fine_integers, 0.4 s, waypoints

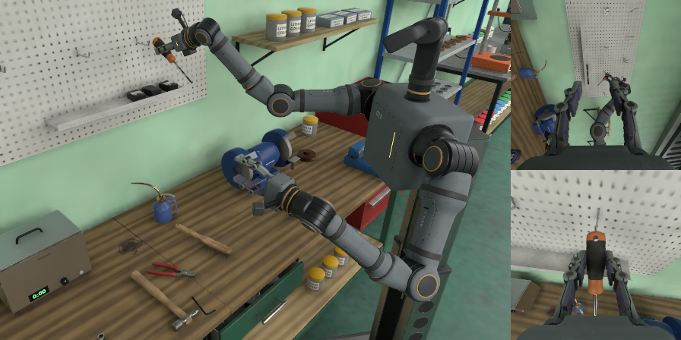R 733 -506 1553, 60 -70 -39, -74 -67 6, 31. L 563 98 1404, 61 -79 9, -6 7 100, 50. Camera 717 965 1931, -18 -84 -51, -98 20 3
73311,-50557,155295,20990,-8845,13421,3087,56345,9783,140350,14218,4832,5299,4981

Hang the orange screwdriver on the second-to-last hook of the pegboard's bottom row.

73708,-50815,155651,20999,-8846,13417,8,56377,9806,140358,14206,4835,5296,4882
